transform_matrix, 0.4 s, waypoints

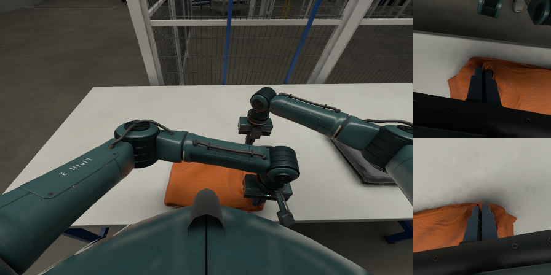R 519 -170 844, 1 1 -100, -7 -100 -1, 3. L 288 -153 845, 0 1 -100, 9 100 1, 3. Base. Head 0 48. Camera 108 0 1337, 67 0 -74, 0 -100 0
right matrix: 0.998 -0.068 0.008 0.519 -0.068 -0.998 0.014 -0.170 0.007 -0.015 -1.000 0.844; gripper: 0.003
left matrix: -0.996 0.094 0.000 0.288 0.094 0.996 0.005 -0.153 0.000 0.005 -1.000 0.845; gripper: 0.003
base: 0.000 0.000 0.000
head: -0.002 0.839

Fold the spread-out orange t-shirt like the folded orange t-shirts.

right matrix: 0.998 -0.069 0.009 0.518 -0.069 -0.998 0.013 -0.175 0.008 -0.014 -1.000 0.834; gripper: 0.000
left matrix: -0.996 0.094 0.000 0.287 0.094 0.996 0.004 -0.157 0.000 0.004 -1.000 0.836; gripper: 0.000
head: -0.003 0.839
